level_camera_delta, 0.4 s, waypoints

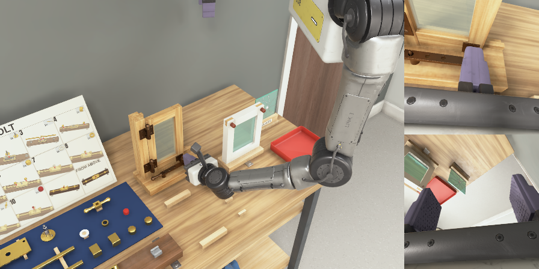R 13 541 1273, 0 100 0, -12 0 99, 94. L -48 910 930, -59 21 78, 80 0 61, 0. Camera 977, 0 65 76, 100 0 0

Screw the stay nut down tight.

R499499501500500500500 L508499501500500500501
